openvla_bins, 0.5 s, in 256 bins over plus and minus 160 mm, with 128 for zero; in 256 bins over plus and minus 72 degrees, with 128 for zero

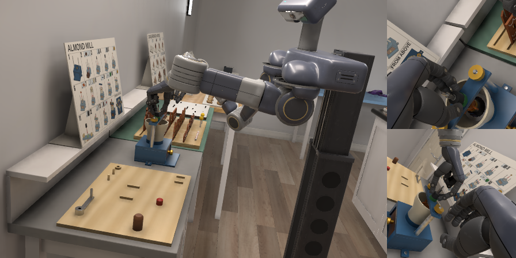R -73 -129 1536, -38 90 -20, -32 -33 -89, 20, tips 15 30 124, 21 64 125, 4 64 125, -12 65 122, -28 67 109. L -138 -65 1389, -15 95 29, 84 28 -47, 15, tips 16 -32 124, 24 -63 125, 6 -61 125, -10 -43 56, -22 -41 51. Base. Camera 549, 13 -95 -29

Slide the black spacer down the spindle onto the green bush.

128 128 128 128 128 128 52 128 128 128 128 128 128 128 128 128 128 128 128 128 128 128 128 128 128 128 128 128 49 127 136 129 129 123 129 129 123 128 128 128 128 128 128 128 128 128 128
